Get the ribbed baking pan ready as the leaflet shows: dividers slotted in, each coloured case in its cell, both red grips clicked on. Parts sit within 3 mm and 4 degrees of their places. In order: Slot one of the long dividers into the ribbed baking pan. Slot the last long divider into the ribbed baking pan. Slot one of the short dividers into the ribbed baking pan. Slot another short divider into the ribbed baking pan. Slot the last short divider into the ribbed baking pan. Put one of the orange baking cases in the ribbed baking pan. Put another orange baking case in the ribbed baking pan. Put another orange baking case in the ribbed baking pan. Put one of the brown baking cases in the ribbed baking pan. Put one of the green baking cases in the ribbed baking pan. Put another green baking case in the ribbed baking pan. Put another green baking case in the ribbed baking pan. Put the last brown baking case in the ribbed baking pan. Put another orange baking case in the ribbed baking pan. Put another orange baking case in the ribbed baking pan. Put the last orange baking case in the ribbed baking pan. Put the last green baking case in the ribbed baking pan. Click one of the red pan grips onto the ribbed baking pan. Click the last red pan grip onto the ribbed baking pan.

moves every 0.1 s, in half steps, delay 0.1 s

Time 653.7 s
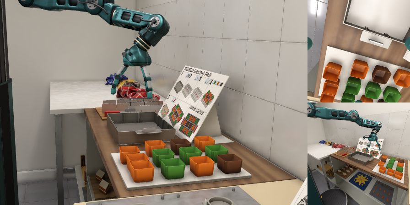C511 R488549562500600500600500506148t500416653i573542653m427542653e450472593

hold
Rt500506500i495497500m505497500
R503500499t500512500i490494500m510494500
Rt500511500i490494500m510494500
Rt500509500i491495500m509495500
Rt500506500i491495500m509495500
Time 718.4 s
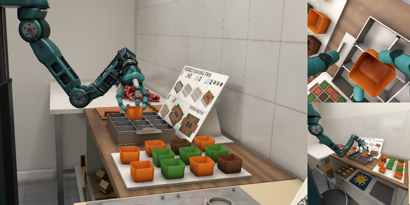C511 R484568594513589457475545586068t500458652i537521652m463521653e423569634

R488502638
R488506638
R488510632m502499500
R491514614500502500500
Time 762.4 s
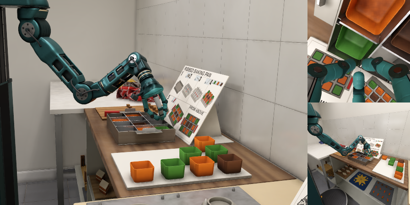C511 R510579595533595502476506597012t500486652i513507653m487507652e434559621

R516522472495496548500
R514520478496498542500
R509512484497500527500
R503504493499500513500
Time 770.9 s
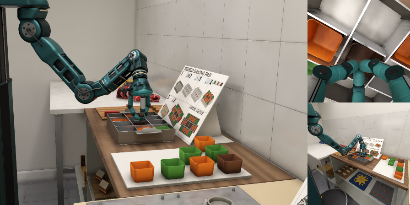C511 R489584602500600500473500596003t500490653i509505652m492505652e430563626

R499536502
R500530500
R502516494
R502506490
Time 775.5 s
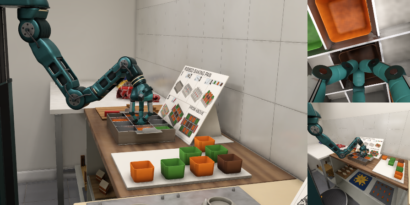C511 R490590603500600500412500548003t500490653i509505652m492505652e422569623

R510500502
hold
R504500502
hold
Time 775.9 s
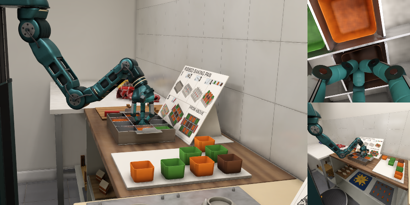C511 R492590603500600500412500548003t500490653i509505652m492505652e423568623

R498496499
R494494500
R494486498
R496476498
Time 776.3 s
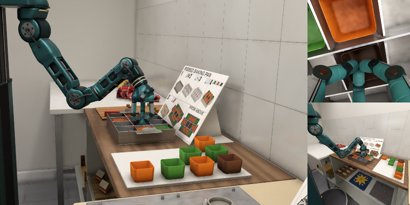C511 R491589603500600500412500548003t500490653i509505652m492505652e423568623

R500468500
R500470500
R500482500
R500494500
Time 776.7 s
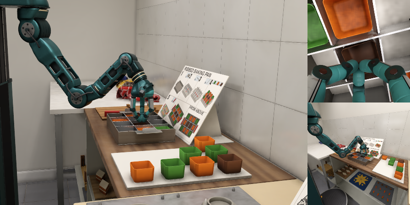C511 R491583603500600500412500548003t500490653i509505652m492505652e425567622

hold
hold
R498500499501514498500
R499498497501528498500
R497498497500540500500
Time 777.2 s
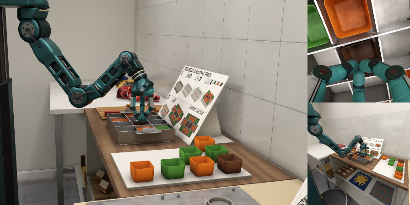C511 R491583603500600500416500554003t500490653i509505652m492505652e425566623

R498498495499548502500
R496500494500554500500
R496498494500556500500
R496498494500556500500
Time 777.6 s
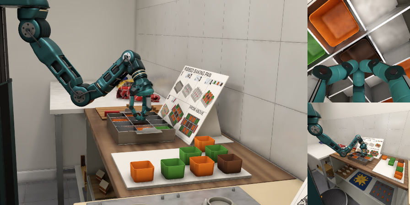C511 R491583602500600500435500576003t500490653i509505652m492505652e427565624

R498498495499552502500
R497500497499540502500
R499500497500528500500
R498500499500516500500
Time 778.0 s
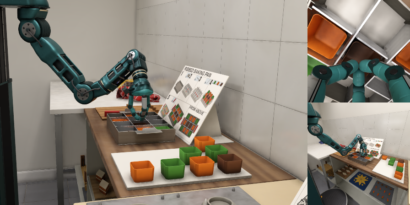C511 R490583601500600500468500595003t500490653i509505652m492505652e431563625

hold
R500500500
hold
R500502500
R500518500
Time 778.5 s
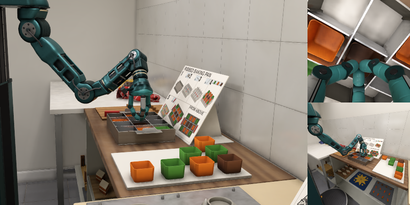C511 R490583601500600500473500596003t500490653i509505652m492505652e431562625

R500532500
R500536500
R500528500500498500500
R501518498
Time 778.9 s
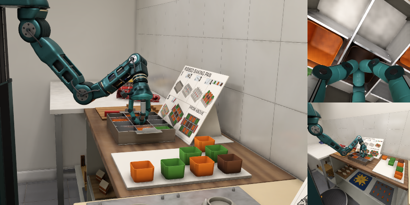C511 R490588601500600500473500596003t500490653i509505652m492505652e429564625

R502506494
R502500494
R502498494
hold
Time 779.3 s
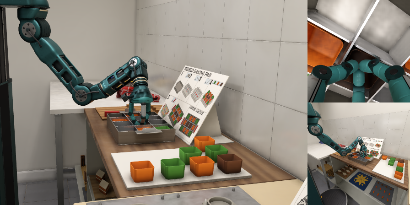C511 R490590600500600500472500596003t500490653i509505652m492505652e428564625

R500500500
R496500509
R492500518
R493500521
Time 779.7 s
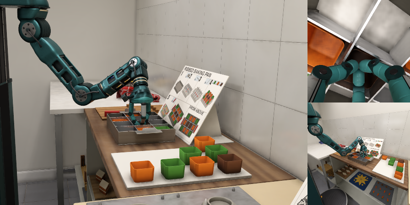C511 R490590600500600500472500596003t500490653i509505652m492505652e428565625

R495500517
R496500514
R495500511
hold
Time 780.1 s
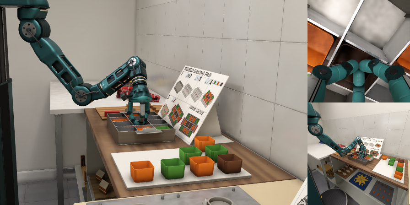C511 R489590604500600500472500596003t500490653i509505652m492505652e427566627

R499500502
R502498496
R502494494
R502486494
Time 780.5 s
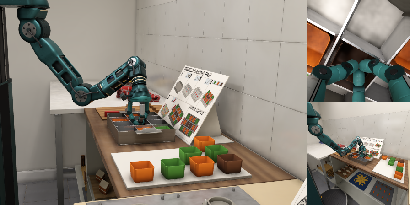C511 R489590604500600500472500596003t500490653i508505652m492505652e427565627

R501476498
R500470500
R500470500
R500480500
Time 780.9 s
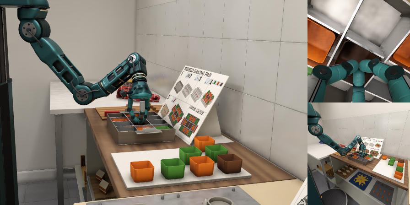C511 R489585604500600500472500596003t500490653i508505652m492505652e430564627

hold
hold
hold
R502500501500488500500
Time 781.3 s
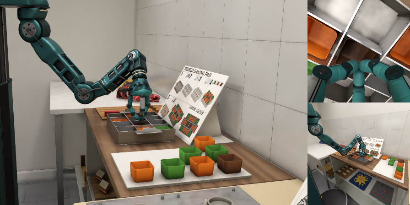C511 R489583604500600500472500596003t500490653i508505652m492505652e430563627

R503500499500474500500
R503500497500460500500
R503500497500452500500
R503498497500446500500
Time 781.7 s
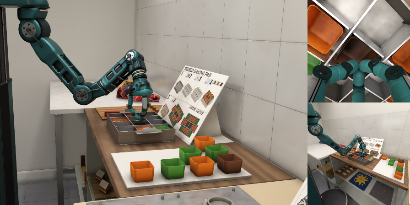C511 R489583604500600500449500586003t500490653i508505652m492505652e428565626

R503498497500444500500
R503498497500444500500
R505500498501448498500
R503500499501460498500
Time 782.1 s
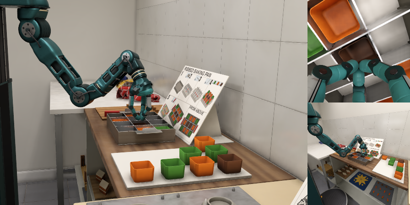C511 R490583603500600500420500560003t500490653i508505652m492505652e426566623

R503498499500472500500
R500498500500484500500
hold
R500502500
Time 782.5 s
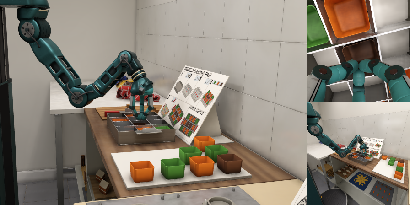C511 R491582603500600500412500548003t500490653i508505652m492505652e425567622

hold
R500504500
R500516500
R500532500500502500500
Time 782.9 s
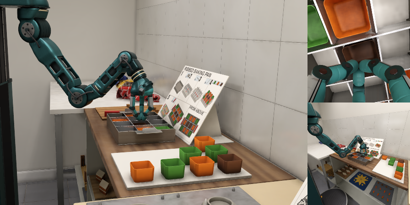C511 R491584603500600500412500548003t500490653i508505652m492505652e424567622

R500536500
R500528500
R504516502
R506506502
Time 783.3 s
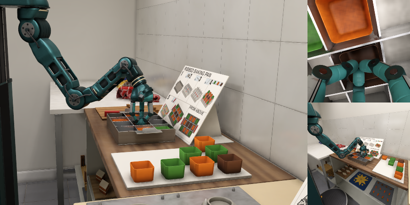C511 R491589603500600500413500549003t500490653i508505652m492505652e422569623

R507500503
R506500500
R504500502
hold
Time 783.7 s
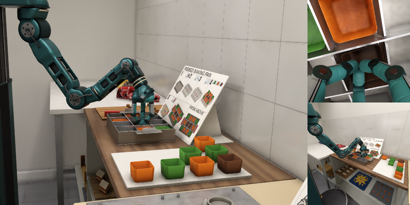C511 R492590603500600500413500549003t500490653i508505652m492505652e423568623

R498498499
R494494498
R494486498
R496476498
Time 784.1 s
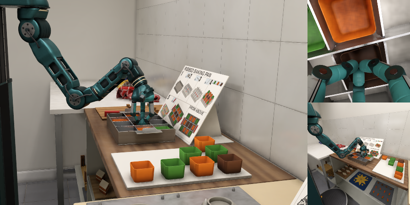C511 R491589603500600500413500549003t500490653i508505652m492505652e423568623

R500470500
R500470500
R500480500
R500492500
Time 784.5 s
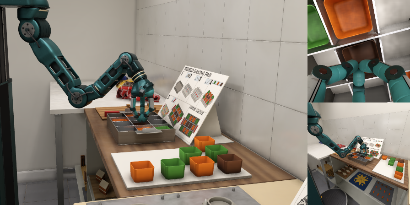C511 R491583603500600500413500549003t500490653i508505652m492505652e425567622

hold
hold
R497480527498504495500t500498500i502501500m498501500
R497458555494508489500t500492500i507504500m493504500
R495428580491512485500t500487500i511507500m488507500
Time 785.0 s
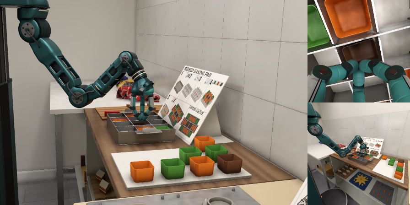C511 R491580606503600499414503550005t500489653i509505652m491505652e426567626

R493406590490514483500t500484499i515508500m485509500
R493396595488516482500t500483499i516509500m484509500
R494402591487516484500t500482500i516509500m484509500
R495424578488512486500t500482500i516509500m484509500
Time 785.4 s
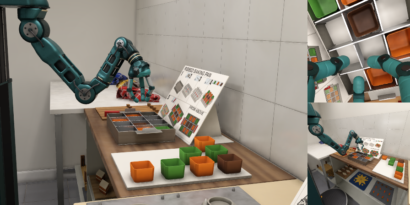C511 R490562624515598490421518558043t500469652i526515652m474515652e432562639

R497450559491510490500t500484500i515508500m485508500
R497476533
hold
hold
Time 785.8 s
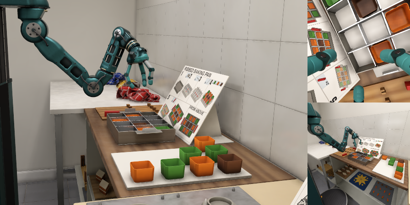C511 R490552635520597484426526562079t500451652i541524652m459524652e434559647

hold
hold
hold
B500500498
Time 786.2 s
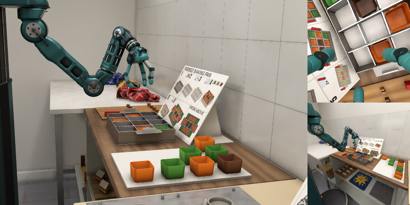C511 R490553634520597484425525562081t500451652i542524652m458524652e434559647

B500500493
B499500485
B498500476
R499500497 B498500468
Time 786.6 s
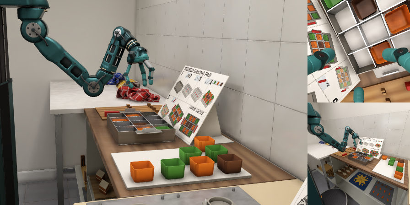C511 R490553632519597483426525563081t500451652i542524652m458524652e434559645

R499500497 B498500461
B497500454
B497500447
B496500440
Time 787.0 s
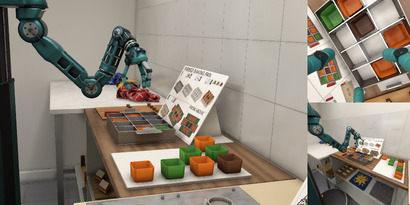C511 R488553615517597481435525572081t500451652i542524652m458524652e434559634

R499500497 B496500435
B495500430
B496500425
B495500421
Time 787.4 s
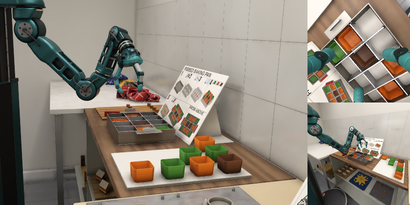C511 R480553589513597478450525583082t500451652i542524652m458524652e431559618

B495500417
B495500415
R498498499 B495500412
B494501412
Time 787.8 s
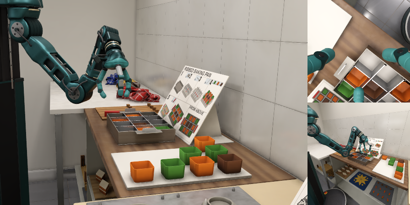C511 R464553561508597476471525592082t500451652i542524652m458524652e423559600

B494500412
B495500413
B495500413
B495500415
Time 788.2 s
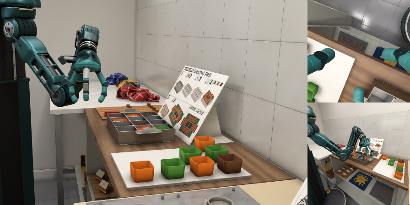C511 R441553536502597475495525597082t500451652i542524652m458524652e411559584

B495500418
B495500422
B495500426
B495500431
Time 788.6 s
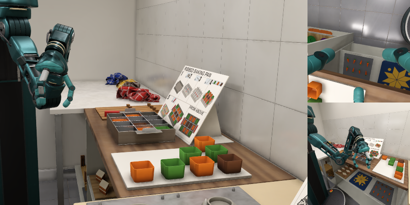C511 R418553520496597475514525596082t500451652i542524652m458524652e400559575

R502500501 B496500437
B496500443
R502500501 B497500449
B497500456
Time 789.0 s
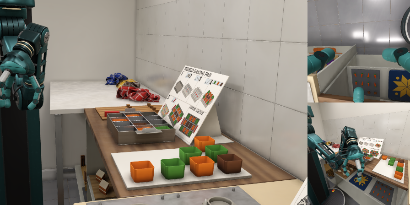C511 R392553510491597476534525591082t500451652i542524652m458524652e385559567

B498500464
R502500501 B498500473
B499500480
B499500488
